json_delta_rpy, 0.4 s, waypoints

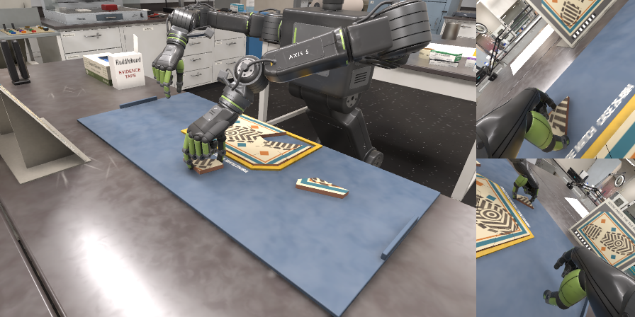R 483 -215 83, 1 0 -100, 88 48 1, 30, tips 15 15 125, 15 78 125, 6 44 74, -10 40 66, -22 39 60. L 596 123 26, 2 0 -100, -98 18 -2, 39, tips 15 -9 125, 15 -82 126, 6 -44 72, -10 -40 64, -21 -39 57. Base. Camera 951 663 399, -56 -66 -49, -77 63 2

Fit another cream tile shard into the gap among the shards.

{"right": {"position": {"x": 0.1, "y": -0.5, "z": -0.5}, "rotation": {"roll": -0.2, "pitch": 0.0, "yaw": -0.1}, "grip": 0.31, "thumb": {"thumb_x": -0.1, "thumb_y": 0.2, "thumb_z": 0.0}, "index": {"index_x": -0.2, "index_y": -0.7, "index_z": 0.1}, "middle": {"middle_x": 0.0, "middle_y": 0.0, "middle_z": 0.1}, "ring": {"ring_x": 0.0, "ring_y": -0.1, "ring_z": -0.5}, "little": {"little_x": 0.2, "little_y": 0.0, "little_z": 0.1}}, "left": {"position": {"x": -1.5, "y": -0.3, "z": 18.4}, "rotation": {"roll": 0.3, "pitch": -0.5, "yaw": -0.4}, "grip": 0.25, "thumb": {"thumb_x": 0.2, "thumb_y": -6.5, "thumb_z": -0.5}, "index": {"index_x": 0.5, "index_y": 6.0, "index_z": -0.1}, "middle": {"middle_x": 0.0, "middle_y": 0.0, "middle_z": -4.8}, "ring": {"ring_x": 0.1, "ring_y": -0.4, "ring_z": -4.8}, "little": {"little_x": 0.7, "little_y": -0.1, "little_z": -2.9}}, "base": {"forward": -0.2, "left": -0.2, "turn_left": 0.0}}
